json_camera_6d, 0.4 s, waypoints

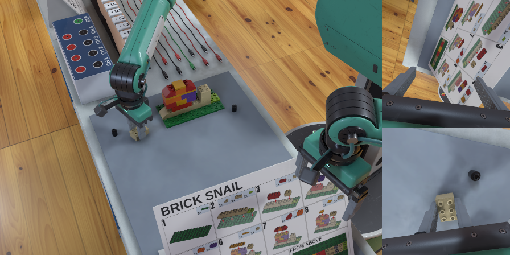R -156 10 1306, 4 66 75, -69 -52 49, 31. L 249 120 845, 3 66 75, -58 -60 55, 110. Base. Camera 1020, -3 -66 -75
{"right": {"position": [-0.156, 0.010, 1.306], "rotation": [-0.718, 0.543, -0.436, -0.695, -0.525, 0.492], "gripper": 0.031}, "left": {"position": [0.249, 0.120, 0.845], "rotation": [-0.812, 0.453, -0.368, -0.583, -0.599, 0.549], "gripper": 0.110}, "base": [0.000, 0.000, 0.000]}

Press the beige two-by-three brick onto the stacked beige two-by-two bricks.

{"right": {"position": [-0.155, -0.038, 1.253], "rotation": [-0.751, 0.518, -0.411, -0.660, -0.550, 0.512], "gripper": 0.021}, "left": {"position": [0.250, 0.120, 0.845], "rotation": [-0.812, 0.453, -0.368, -0.583, -0.600, 0.548], "gripper": 0.110}, "base": [0.000, 0.000, 0.000]}
